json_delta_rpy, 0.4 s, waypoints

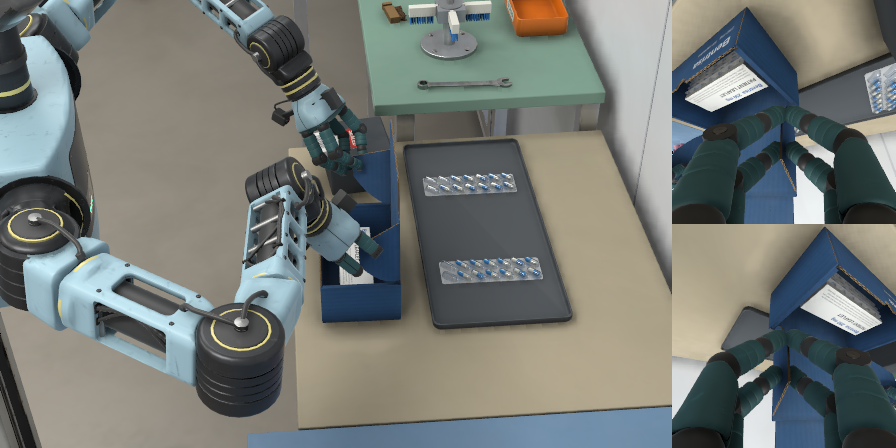R 481 -80 942, 52 24 -82, -41 91 0, 0, tips 19 -4 131, 19 9 131, -19 7 130, -19 -9 131. L 517 144 942, 42 -40 -82, 69 72 0, 0, tips 19 8 130, 19 -5 131, -19 -6 131, -19 9 131. Base. Camera 227 -1233 1961, 15 76 -63, 98 -21 -3

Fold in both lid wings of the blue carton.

{"right": {"position": {"x": 1.4, "y": 25.2, "z": -0.8}, "rotation": {"roll": 0.0, "pitch": 0.1, "yaw": -6.7}, "thumb": {"thumb_x": 0.0, "thumb_y": 2.3, "thumb_z": -1.0}, "index": {"index_x": 0.0, "index_y": -4.4, "index_z": -1.1}, "middle": {"middle_x": 0.0, "middle_y": -2.5, "middle_z": -1.0}, "ring": {"ring_x": 0.0, "ring_y": 4.6, "ring_z": -1.7}}, "left": {"position": {"x": -6.0, "y": -24.3, "z": -1.0}, "rotation": {"roll": 0.1, "pitch": 0.4, "yaw": 6.9}, "thumb": {"thumb_x": 0.0, "thumb_y": -1.5, "thumb_z": -0.5}, "index": {"index_x": 0.0, "index_y": 3.1, "index_z": -1.5}, "middle": {"middle_x": 0.0, "middle_y": 3.9, "middle_z": -1.2}, "ring": {"ring_x": 0.0, "ring_y": -4.7, "ring_z": -1.8}}, "base": {"forward": 0.2, "left": 0.1, "turn_left": 0.0}}
